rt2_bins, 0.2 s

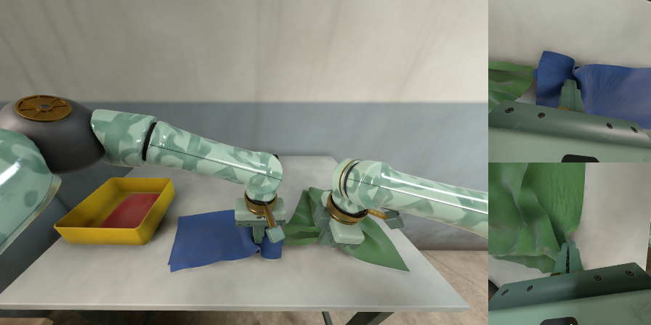R 476 -206 861, 15 -1 -99, -98 10 -15, 2. L 484 -37 854, 1 -1 -100, -1 100 -1, 0. Base. Head 0 32. Camera 224 0 1243, 85 0 -52, 0 -100 0

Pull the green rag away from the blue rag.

0 127 126 128 128 128 128 254 128 128 128 128 128 128 254 128 128 128 128 128
